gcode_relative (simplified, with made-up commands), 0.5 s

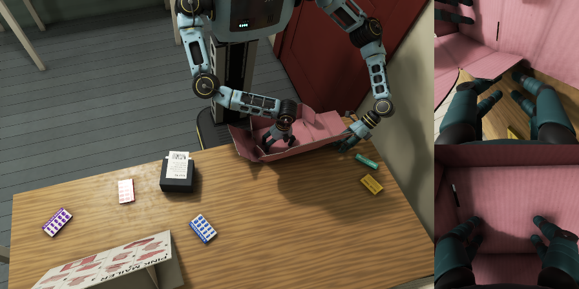R 447 26 16, 0 0 -100, -3 100 0, 85, tips 18 -51 131, 19 51 131, -19 51 131, -19 -51 131. L 538 260 33, 19 -68 -71, -19 69 -70, 14, tips 19 15 131, 19 -15 131, -19 -15 131, -19 15 131. Base. Camera 1014 -392 1140, -48 13 -87, 26 97 0

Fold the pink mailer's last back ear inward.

T1 G91 G1 X-0.4 Y0.1 Z0.2 A0.0 B0.0 C0.0 S84.1
T1 M100 (thumb) 1.3 0.0 0.4
T1 M100 (index) 0.0 -1.3 -0.1
T1 M100 (middle) 0.0 -1.1 -0.6
T2 G91 G1 X-56.9 Y-26.1 Z-0.6 A0.0 B-0.1 C-7.1 S14.2
